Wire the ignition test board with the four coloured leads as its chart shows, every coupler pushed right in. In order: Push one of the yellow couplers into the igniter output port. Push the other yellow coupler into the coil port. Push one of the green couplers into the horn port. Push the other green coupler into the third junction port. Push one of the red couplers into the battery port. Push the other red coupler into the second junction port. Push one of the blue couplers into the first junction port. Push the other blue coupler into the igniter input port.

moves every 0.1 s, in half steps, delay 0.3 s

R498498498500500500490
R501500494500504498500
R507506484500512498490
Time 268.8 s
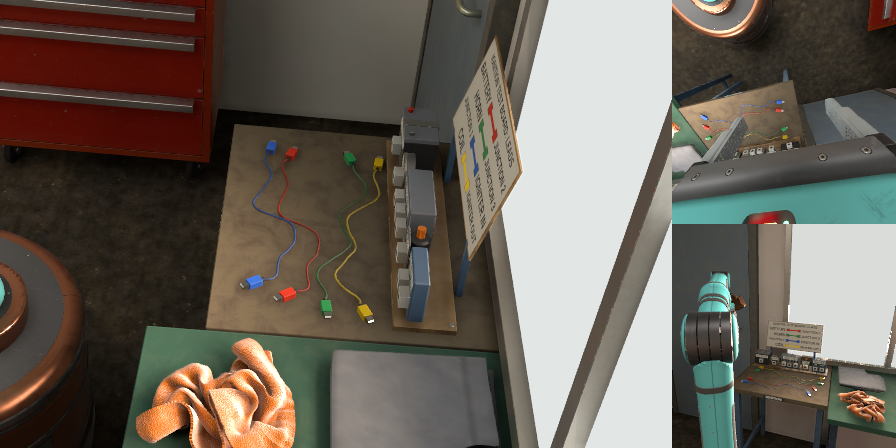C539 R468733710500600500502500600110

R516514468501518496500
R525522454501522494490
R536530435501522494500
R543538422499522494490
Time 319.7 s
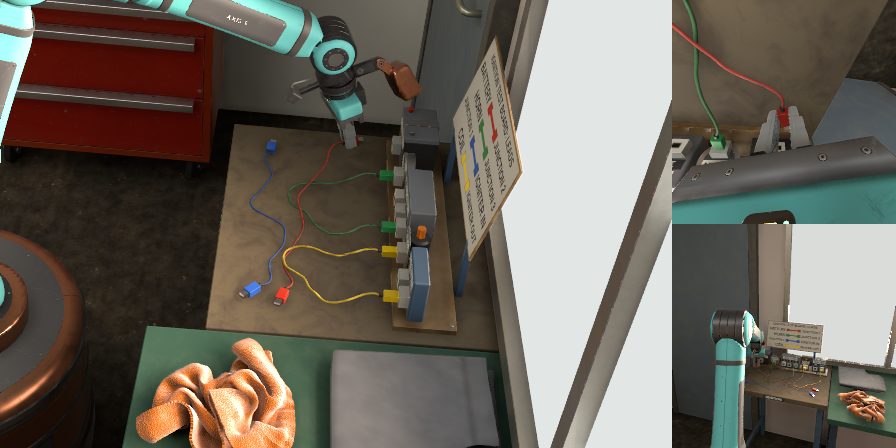C539 R539812695526596508473500596015

R518496498500520498500
R510496498
hold
hold
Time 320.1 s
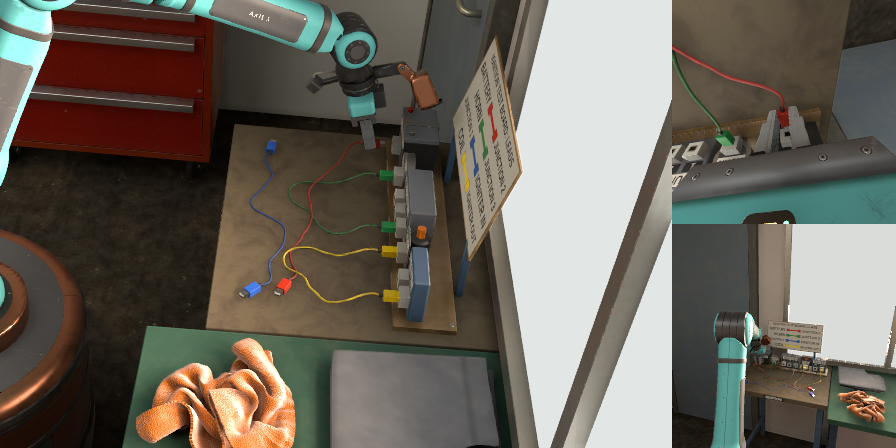C539 R547812696527596500499500600015

R498498498
hold
hold
hold
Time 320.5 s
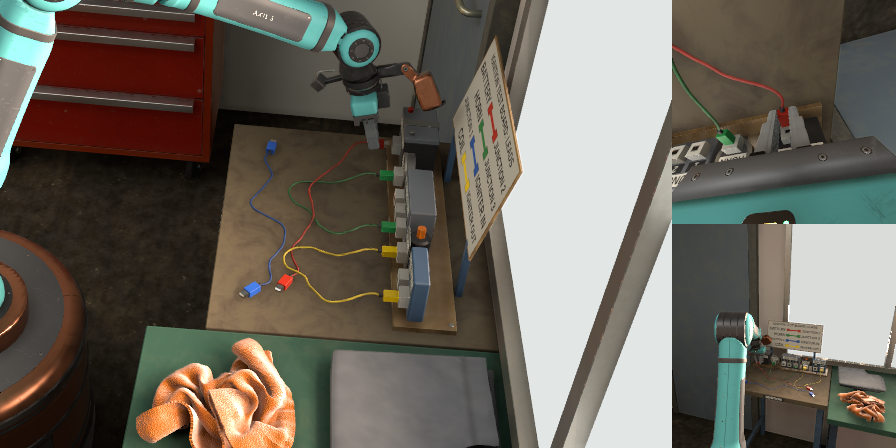C539 R548812696528596499502500600015

hold
R499496496
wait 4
R502498500500502500500
R506498499
R510498498
R510498498
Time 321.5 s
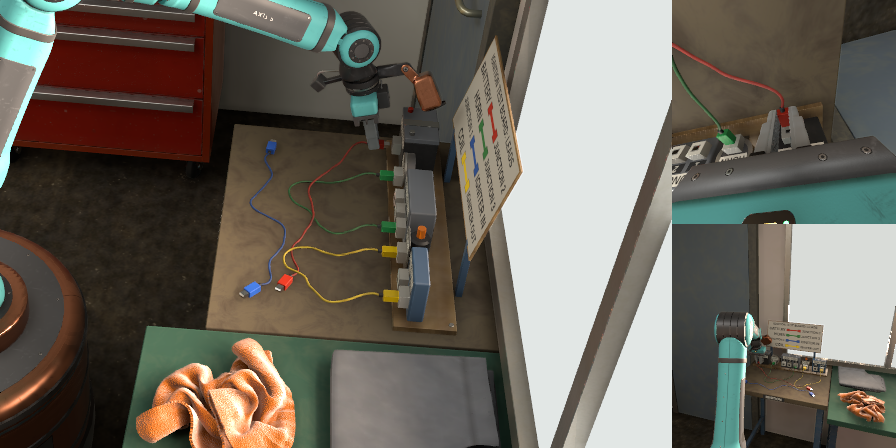C539 R548812695528596499502500600015

R512496498
R514496497
R512498498
hold
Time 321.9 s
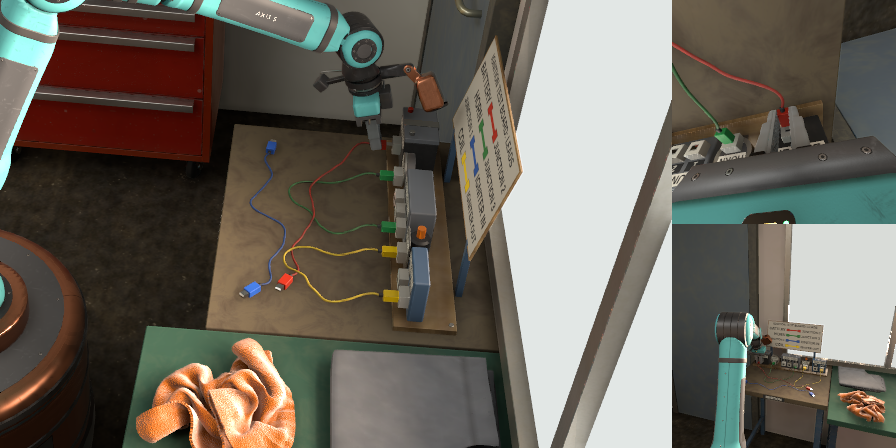C539 R549812695528596499503500600015

hold
hold
R512498498501502496500
R520498498501502494500
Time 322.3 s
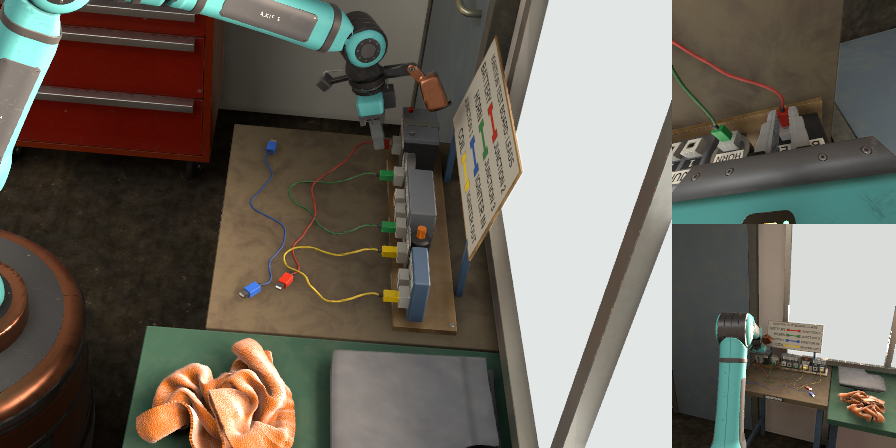C539 R550812695527596499502500600015

R524498497
R524498497501500494500
R522498497500500492500
R524498497
hold
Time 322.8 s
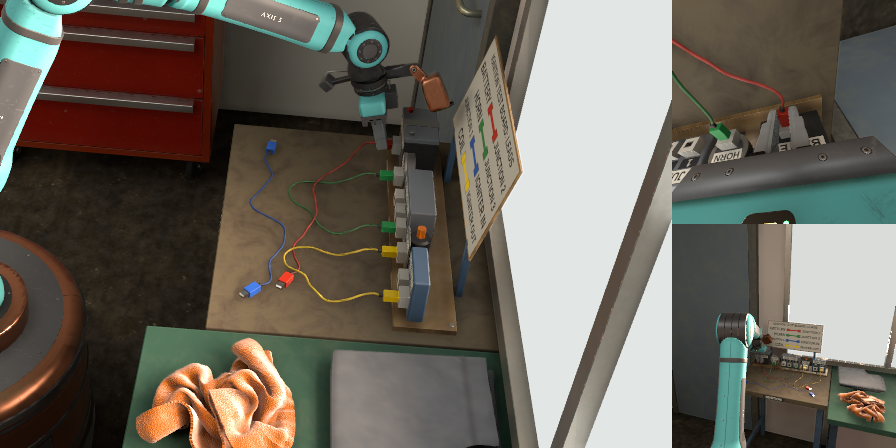C539 R552812695527596499503500600015

hold
R508498498501502494500
R495498497501502496500
R491498498
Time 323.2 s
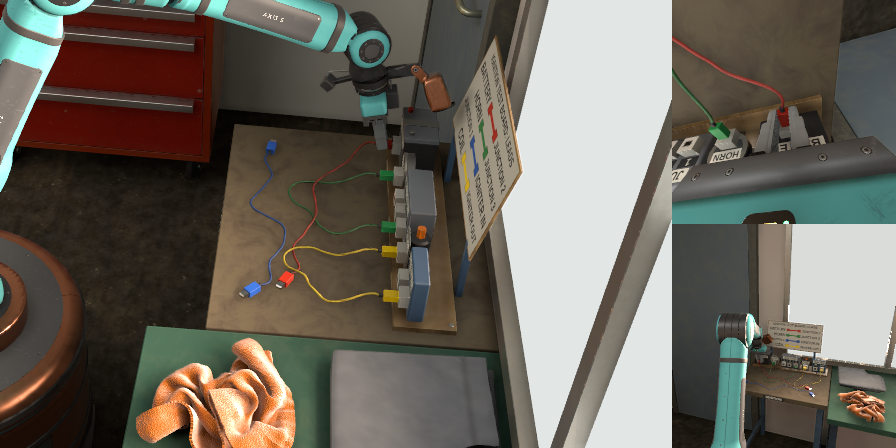C539 R552812695527596500502500600015

R493498497500502498515
hold
R495498497
hold
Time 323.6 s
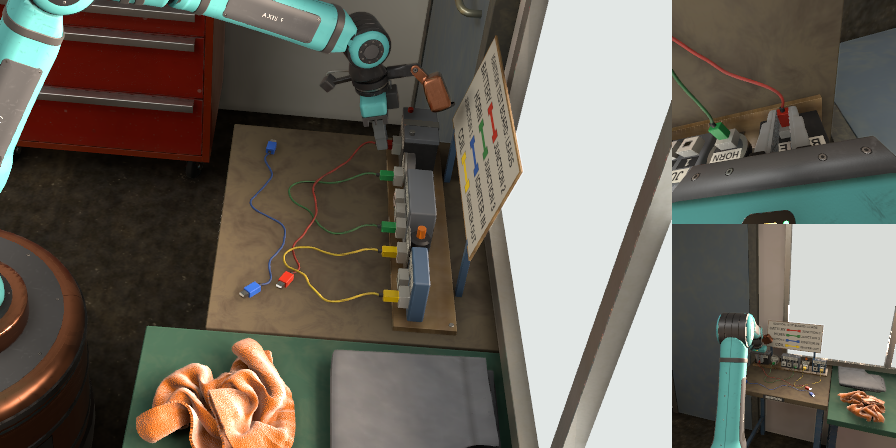C539 R552812695528596500502499600015

hold
hold
hold
R496484499500506498500
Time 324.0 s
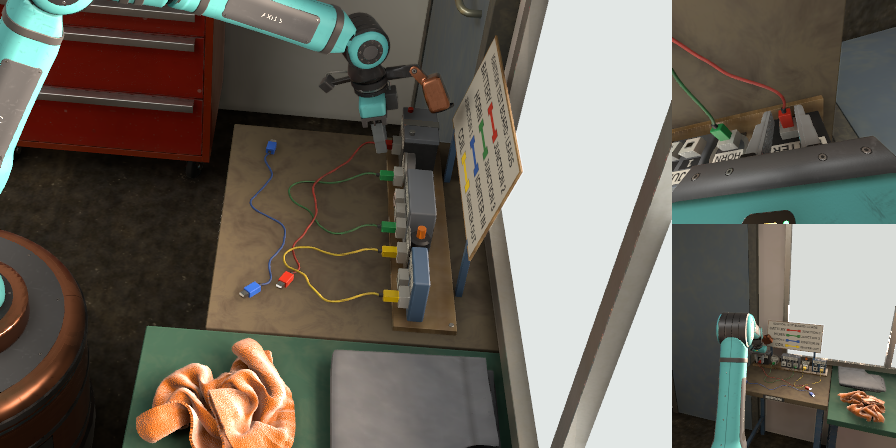C539 R551812695527596499503500600030

R491472496500512498500
R481456488500524500500
R472450471500534500500
R462454445500546500500
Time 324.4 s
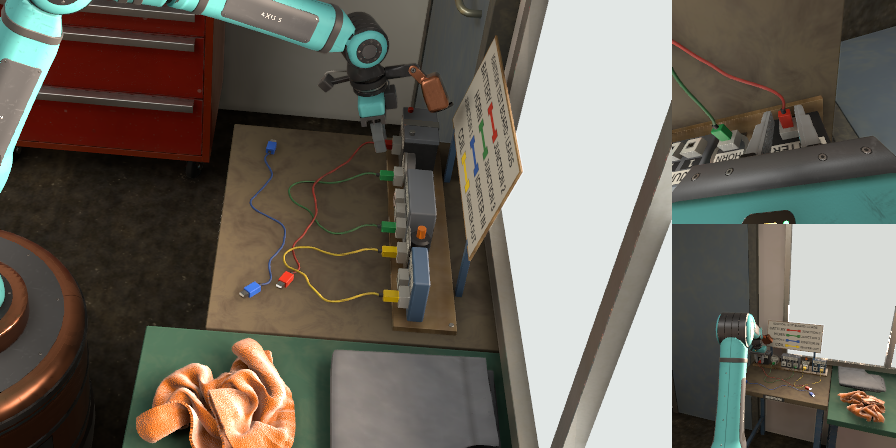C539 R551811695528596498505500600030

R454466418500554500500
R450478396500558500500
R448488388500560500500
R448496386500560500500
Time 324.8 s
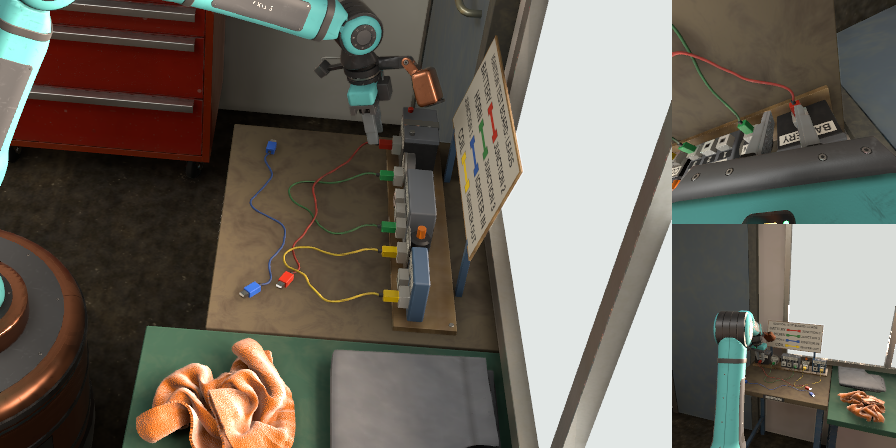C539 R546804688527596492528500596030

R449498384500560500500
R449500384498560502500
R449500384498562502500
R449500384498562502500
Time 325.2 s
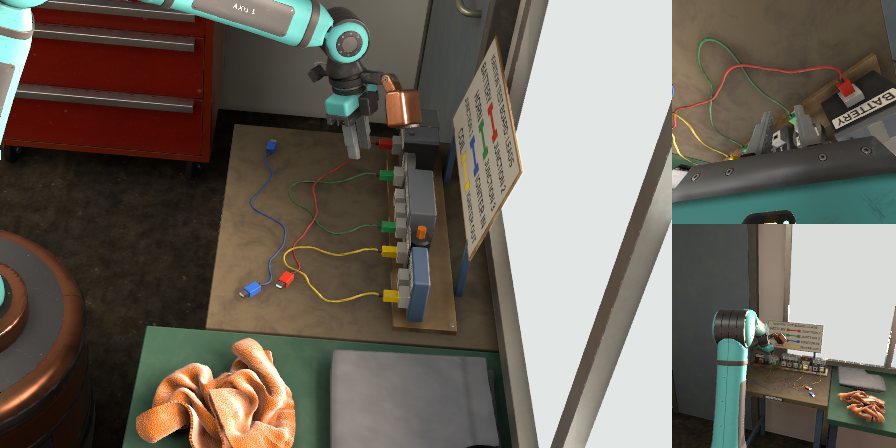C539 R537803670523596485558499582030

R449498384498562500500
R449498384498560500500
R449500384498560500500
R450500386500560500500
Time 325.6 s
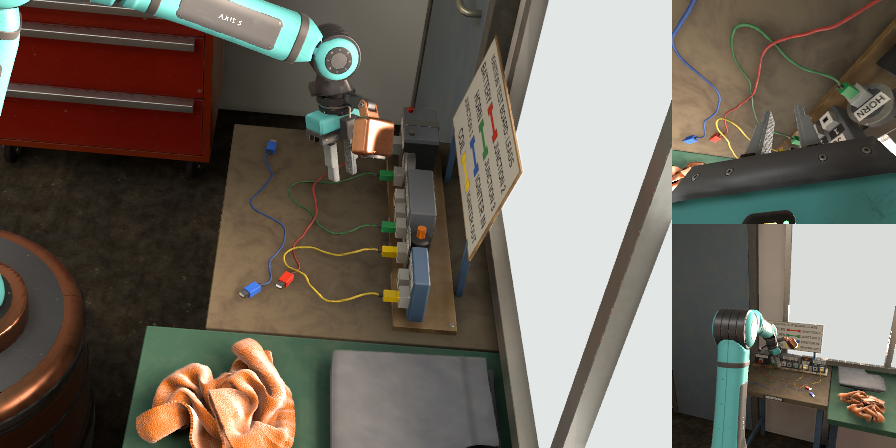C539 R529803652516596478582500557030

R447500384500562500500
R449500384500562500500
R449500384498562502500
R450508386498560502500
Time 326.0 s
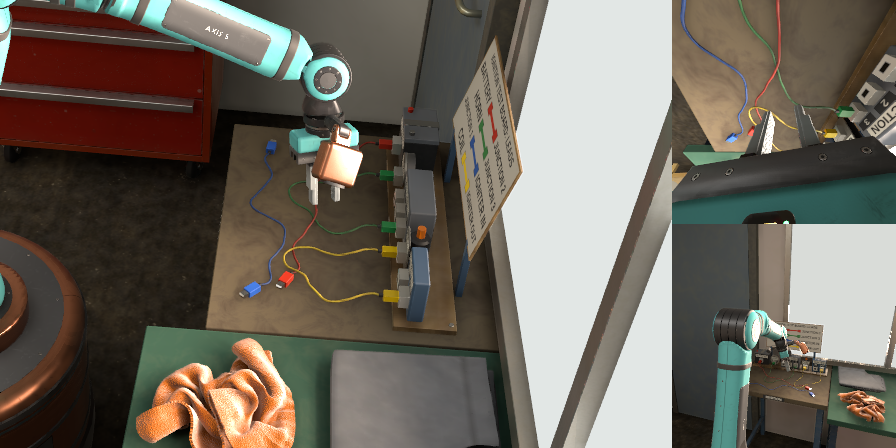C539 R521803633508596474597499526030

R453516391498560502500
R459534408498560500500
R469546431498560500500
R481552457498556500500
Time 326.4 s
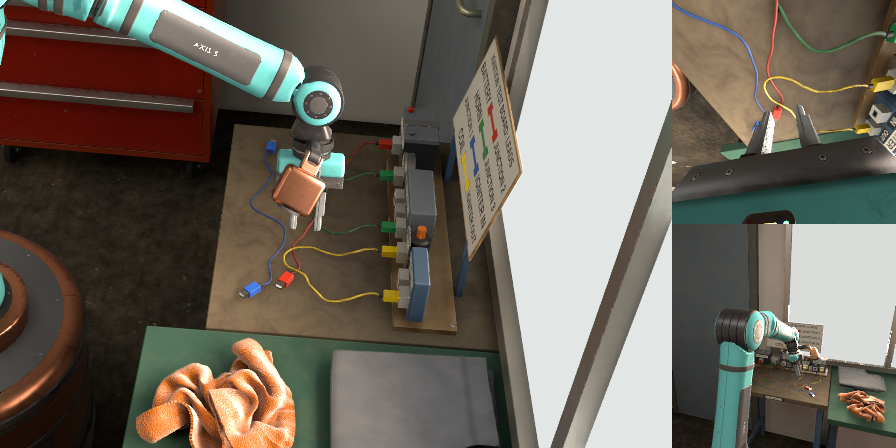C539 R513805615498596473600500492030

R489546478500548502500
R494534491500536502500
R495520497500524500500
R498510500500514500500
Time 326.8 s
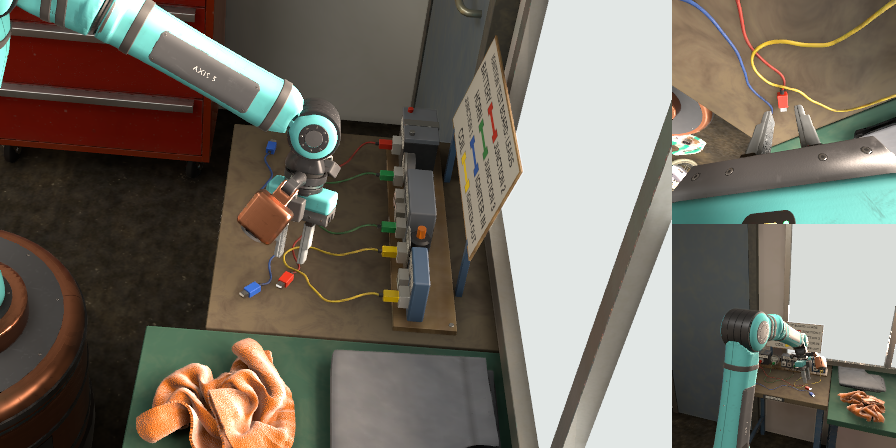C539 R510812605489596475592500460030

hold
hold
hold
hold
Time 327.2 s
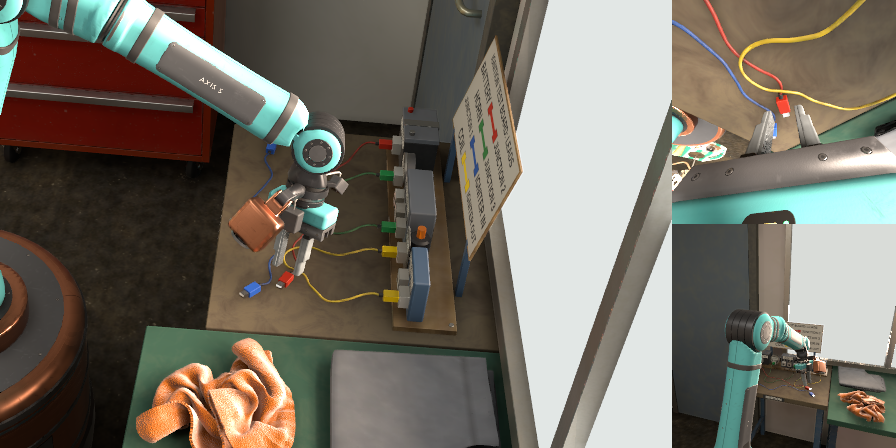C539 R509815605486596476587500450030

hold
hold
R498498502
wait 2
R498508502500496500500
R501520504500494500500
R501528504500494500500
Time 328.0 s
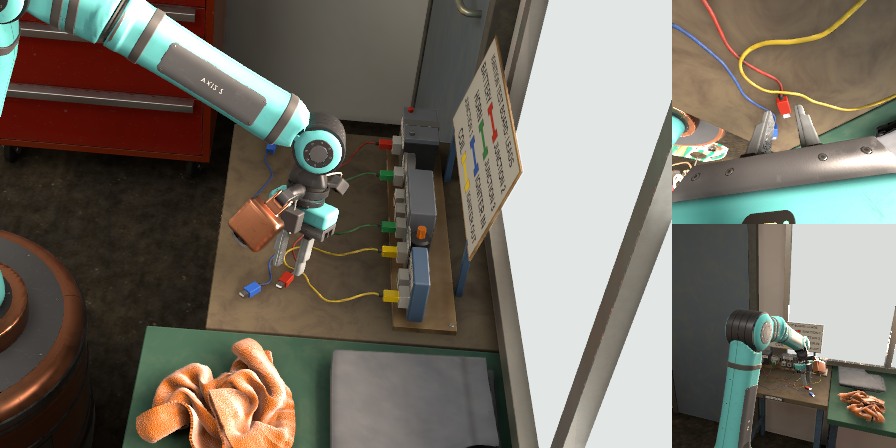C539 R509816605486596476587500450030

R500528502
R498520502
R498512500
hold
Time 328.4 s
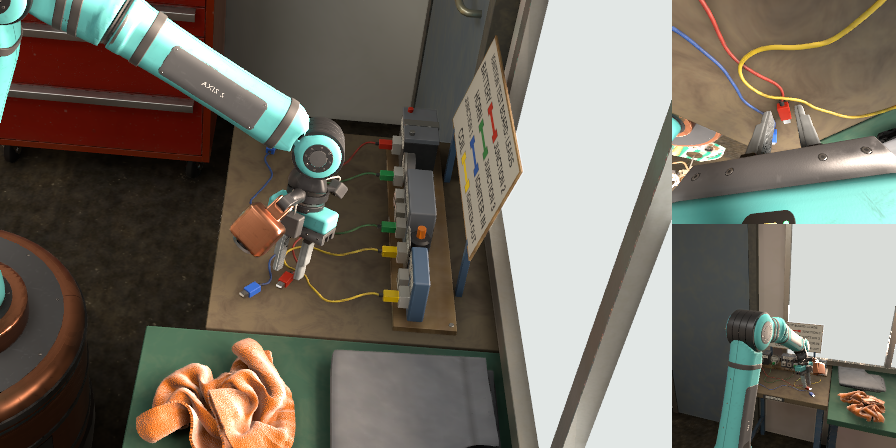C539 R510820606487596476588500453030

hold
hold
R498498500500500500470
hold
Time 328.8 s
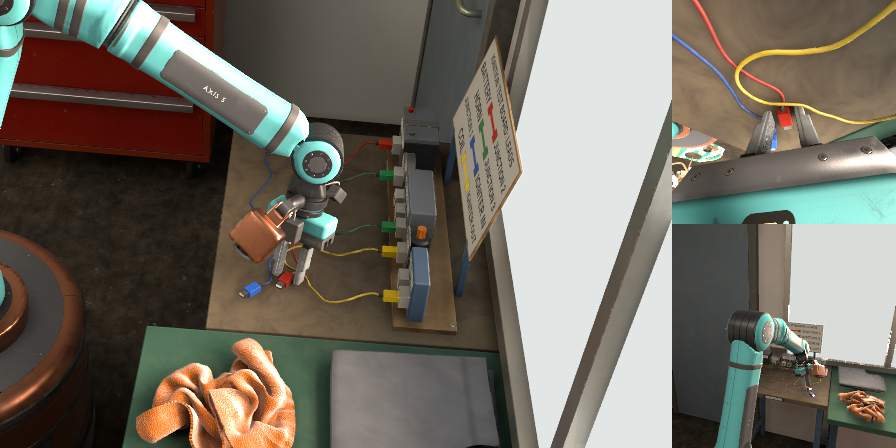C539 R510821606487596476588500453030

hold
hold
hold
hold
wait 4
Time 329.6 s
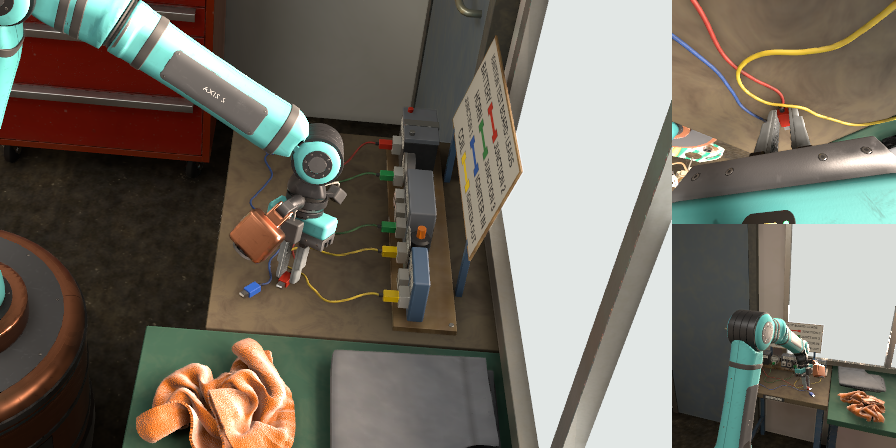C539 R510821606487596476588500453015

R492488502500492498500
R484478501500482498500
R462472502500468500500
R443470502500458500500
R426462509500444500500
R428450517500436498500
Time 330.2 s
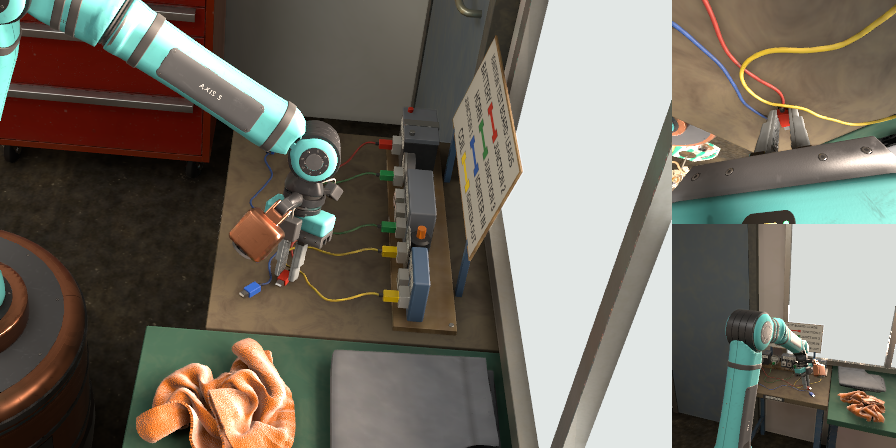C539 R508819606489596475592500460015

R462428534498428498500
R506414550498426500500
R542422575498426500500
R558440594500426500500
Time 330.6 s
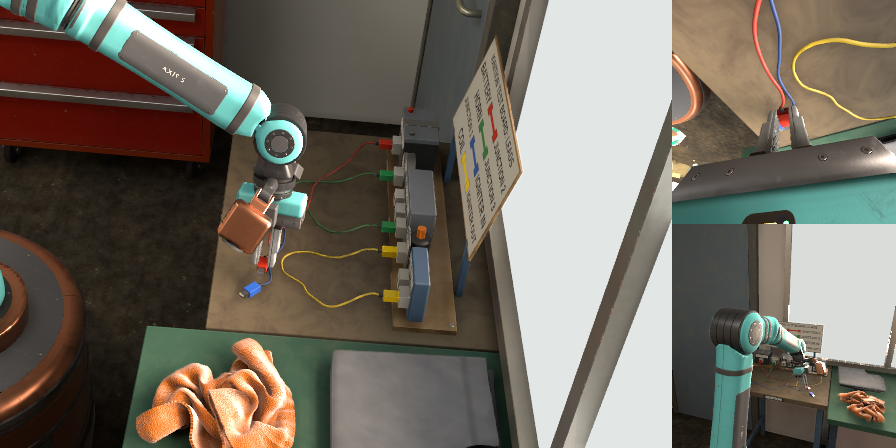C539 R497812608498596473600500493015

R569466606502426500500
R579484604502426500500
R597498592502426498500
R610502579502426498500
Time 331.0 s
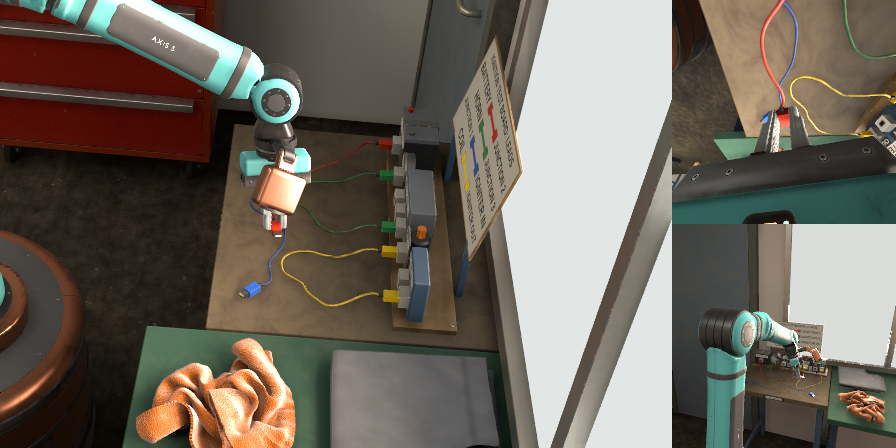C539 R505801621509596474594501535015

R620504567502424498500
R622504558502424498500
R621514553502424498500
R612524546502426498500
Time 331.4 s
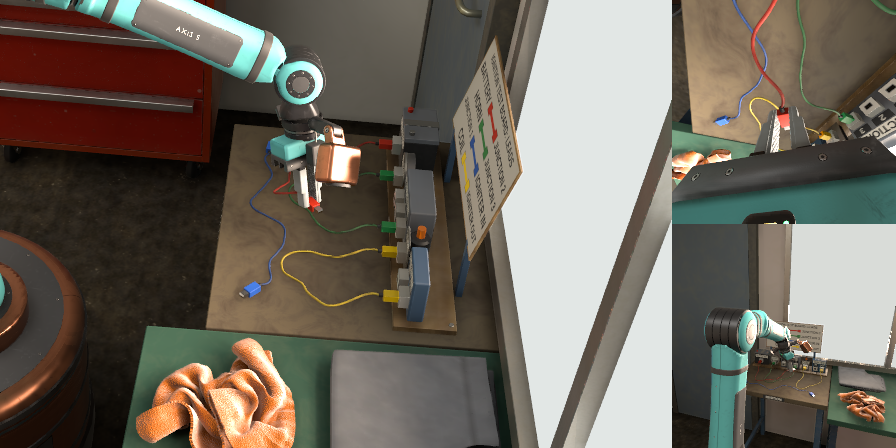C539 R522801635519596480571501570015

R586542531502428498500
R559552516502432498500
R536548505502442498500
R529534500502452498500
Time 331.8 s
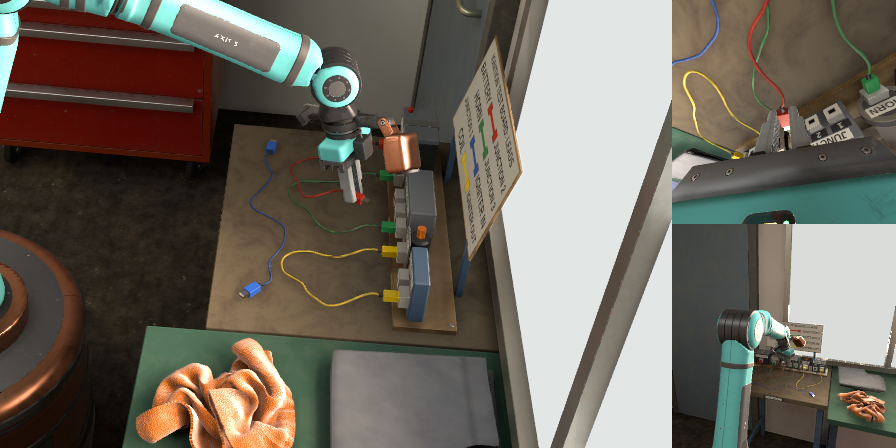C539 R540805643525596490536501593015

R522518499500468498500
R516506499500480498500
hold
hold
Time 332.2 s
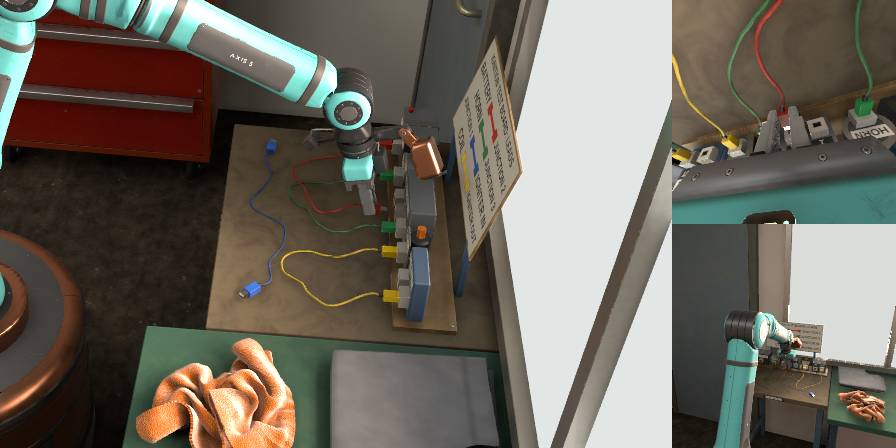C539 R546812644528596498507500600015

hold
R500498500
hold
hold
hold
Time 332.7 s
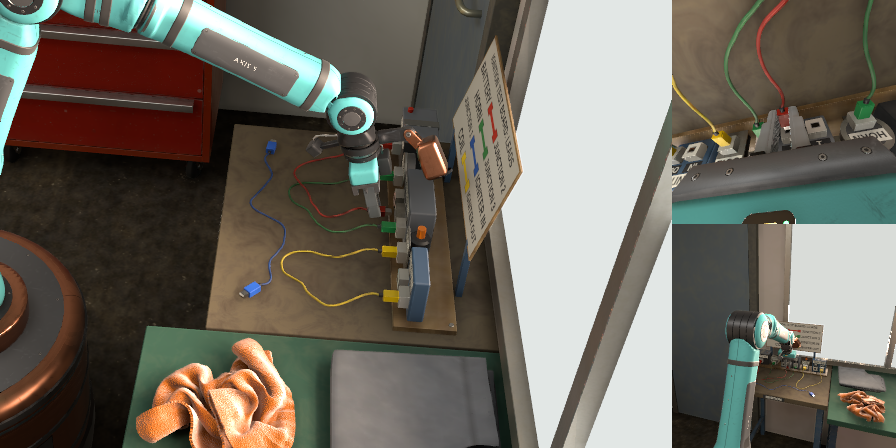C539 R547812644529596499503500600015

R502496500
R506496499
R510498498500498502500
R512498500
R512498500
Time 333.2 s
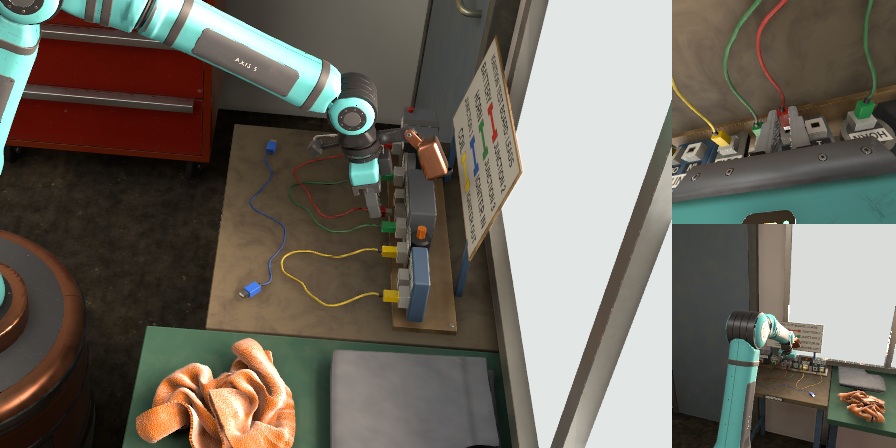C539 R548812644529596499503500600015

R512498500
R508498500
hold
hold
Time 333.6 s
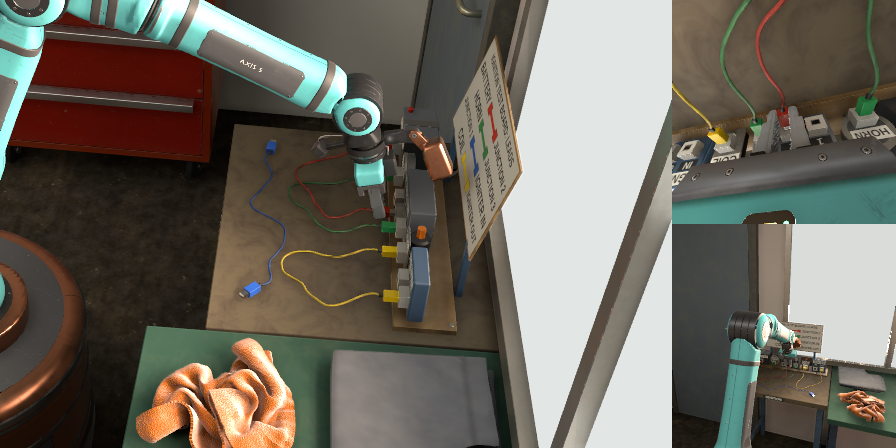C539 R550812644528596499502500600015

R510498500499500496500
R518498500501500494500
R523498501
R522498499501500494500
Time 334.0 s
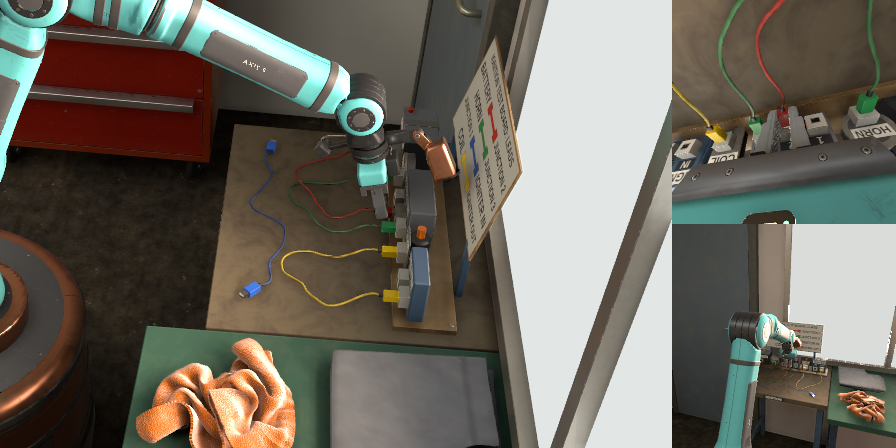C539 R550812644527596499502500600015

R520498500500500492500
R522498499
hold
hold
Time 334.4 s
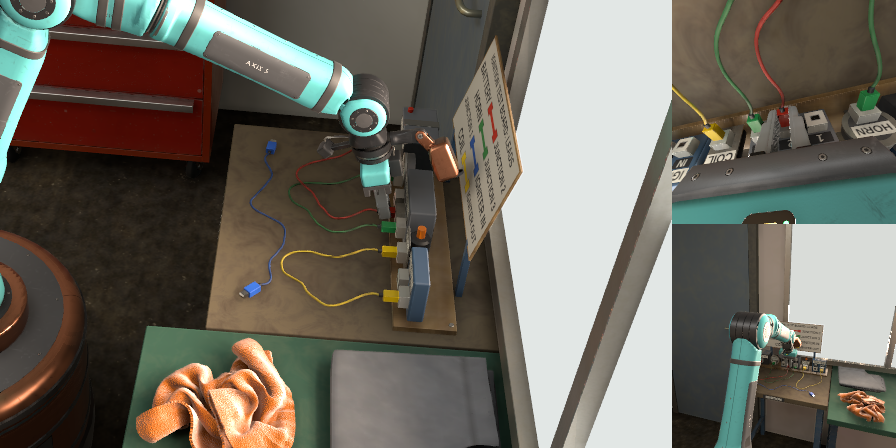C539 R552812644528596500502500600015

R506498501499502494500
R496498501500502498500
R492498502
R492498502500502498515
hold
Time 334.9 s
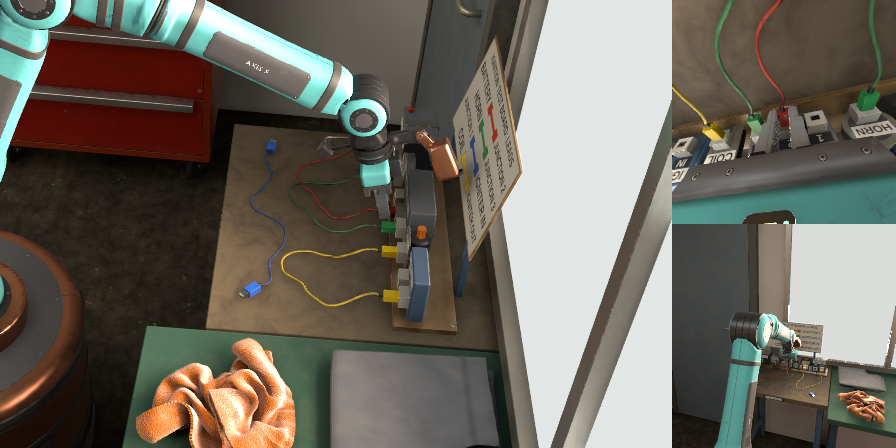C539 R552812644528596500502500600015

hold
hold
R498496498
hold
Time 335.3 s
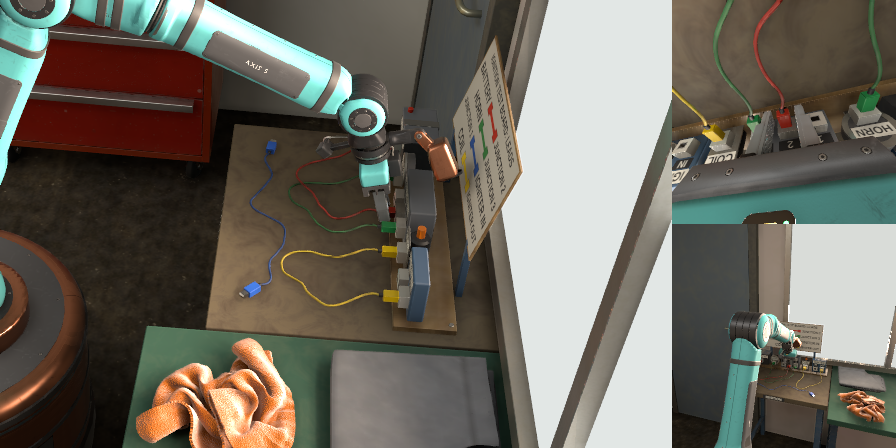C539 R551812644528596499502500600030

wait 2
R496486501500494500500
R490474502500488500500
R479458508500476500500
R465450519500466500500
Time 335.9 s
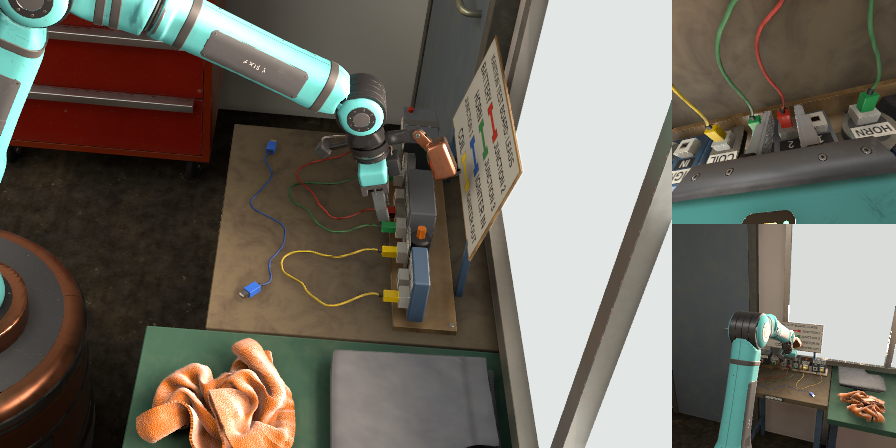C539 R551812644528596499502500600030

R445454542500456500500
R427464564500450500500
R413480583500446500500
R407490593502446500500
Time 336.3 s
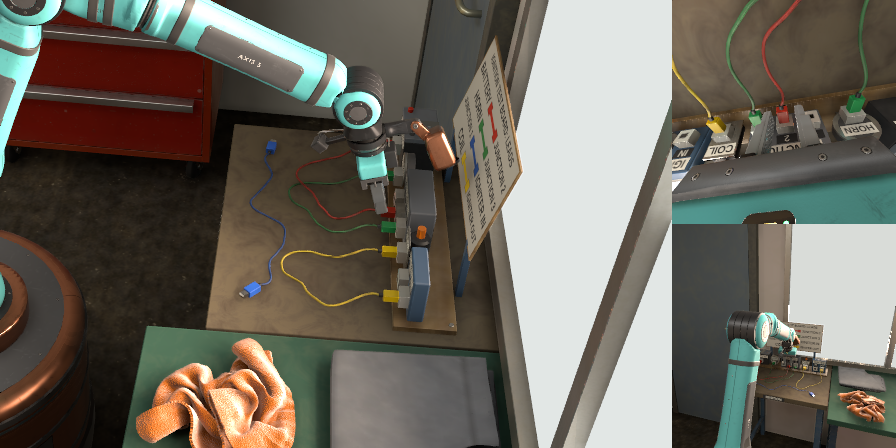C539 R548806645528596503489500599030

R404496600502444502500
R402500600500444502500
R401500602500444502500
R401500602500444502500
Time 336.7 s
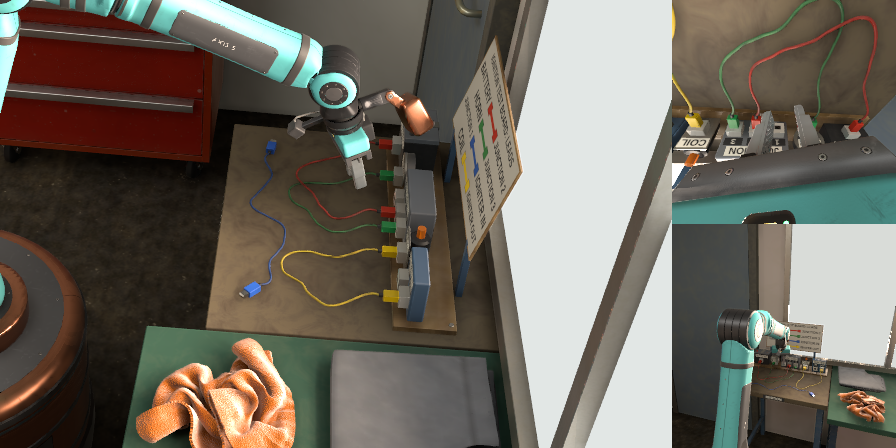C539 R534803659526596511460501592030

R401500602502444502500
R400500600502444502500
R404508598502444500500
R409516592500444500500
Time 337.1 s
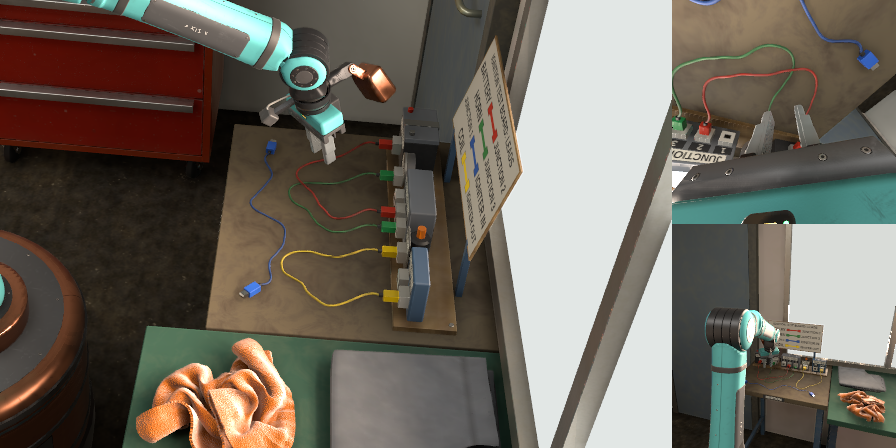C539 R519803675521596518433501575030

R426534577500444502500
R444548556500446502500
R466552534502448502500
R481548516502454502500
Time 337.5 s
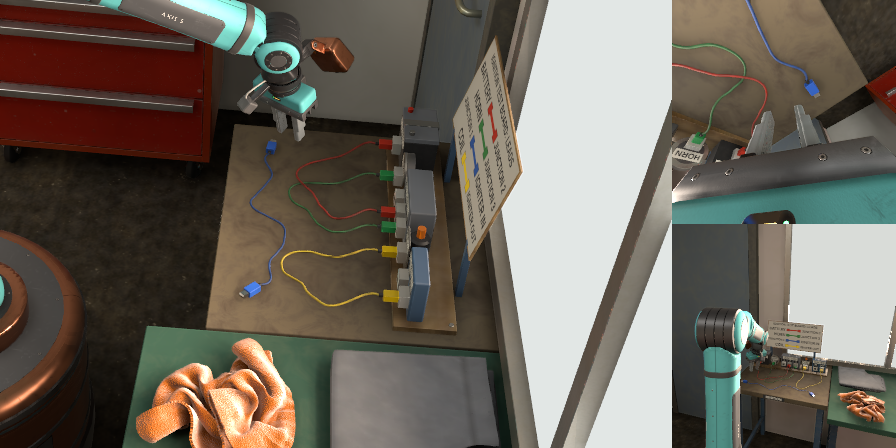C539 R504805691515596523413501550030

R491534506502464502500
R496522501500476500500
hold
hold
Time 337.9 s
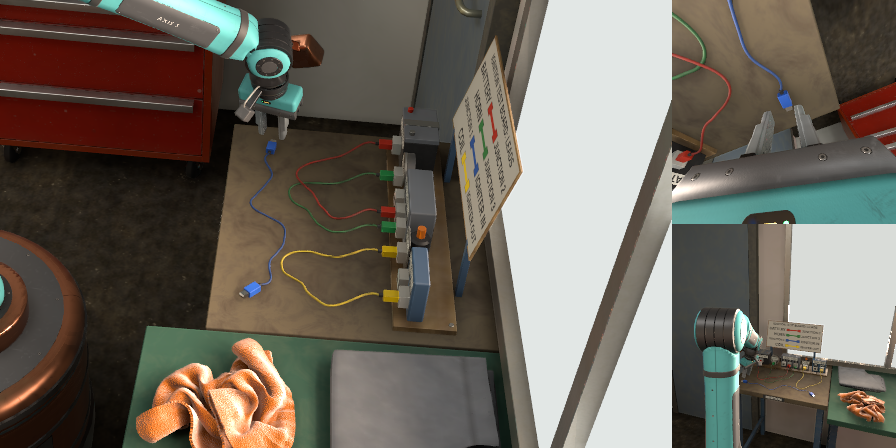C539 R498813697507596527403500523030

hold
hold
hold
hold
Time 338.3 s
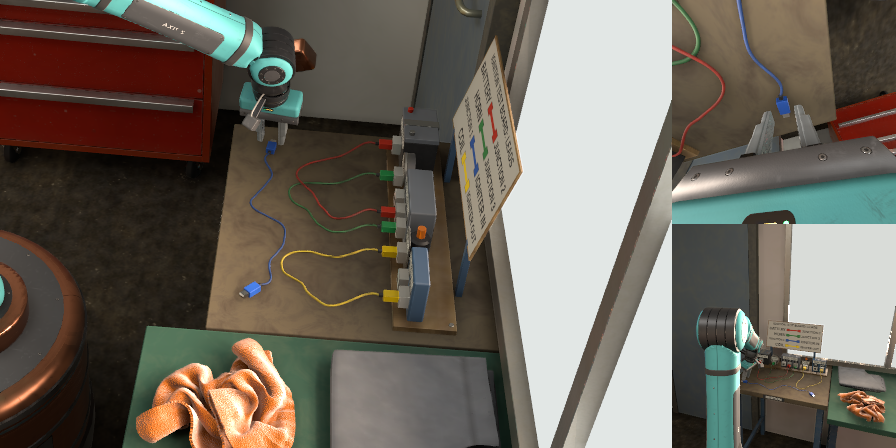C539 R498815697505596527401500516030

R500498498
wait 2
R500508498
R498518498500498500500
R498528498
R498528498
R498520498
R500512498
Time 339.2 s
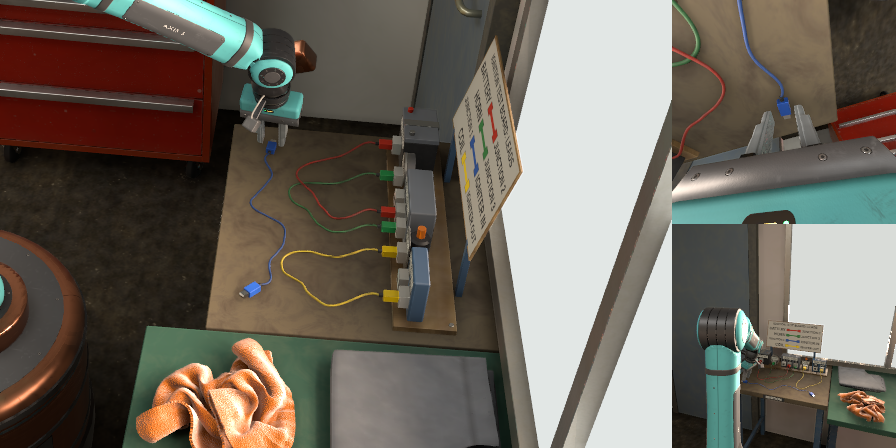C539 R498817697504596527401500516030

hold
hold
hold
R498498498500500500470
